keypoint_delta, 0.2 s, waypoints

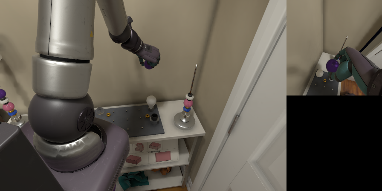R 29 382 695, -2 91 42, 100 0 3, 26, tips 15 18 124, 15 74 126, 6 45 63, -10 43 56, -22 42 51. Base. Camera 765, 0 64 77, 100 0 0

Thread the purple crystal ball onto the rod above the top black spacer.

R595437490537500507506500494t501516497i502484496m500500500r501500500l501499501 B500500501
